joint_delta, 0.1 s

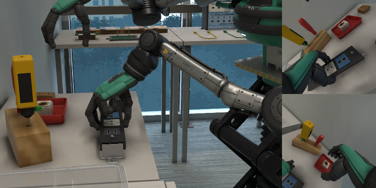R joints 65 43 -46 112 43 -96 52, 539 -164 224, 1 0 -100, 100 -7 1, 66, tips 15 7 125, 21 87 125, 4 87 125, -12 88 122, -28 90 109. L joints 37 13 -53 106 8 -85 43, 468 -42 40, 0 0 -100, -97 24 0, 51, tips 15 -14 125, 24 -79 125, 6 -79 125, -10 -43 56, -22 -42 51. Torso joints 259. Base. Camera 690 822 394, -31 -90 -30, -94 33 -1

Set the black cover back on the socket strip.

R500500500500500500500501t500500500i500500500m500500500r500501500l500501500 L498500499497498504501485t501479497i499510499m499511498r500501501l501501501 B500500500
